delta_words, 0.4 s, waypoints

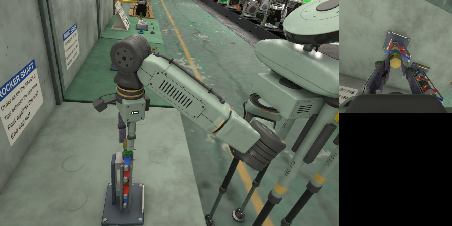R -60 407 460, 0 100 0, 42 0 -91, 25. Base. Camera 689, 7 55 83, 99 -13 0

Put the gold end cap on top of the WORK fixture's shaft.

R left 1 down 1 cw 16 close 25
